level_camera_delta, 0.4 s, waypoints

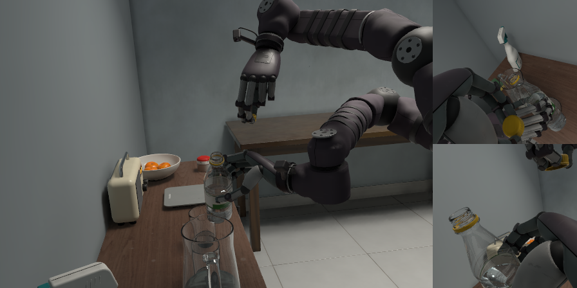R -17 324 794, -87 48 12, -17 -51 84, 50, tips 16 9 140, 21 73 141, 4 75 140, -13 72 135, -28 72 120. L 68 178 851, -9 99 11, 38 -6 92, 23, tips 14 -22 140, 24 -61 140, 6 -59 140, -9 -36 57, -23 -36 51. Camera 1358, -2 27 96, 100 6 0

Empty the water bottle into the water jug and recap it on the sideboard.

R485495469536496494485t499529495i499483496m500492498r500496500l500500500 L500500500500500500484t502481495i498515494m500507497r500500500l500501501
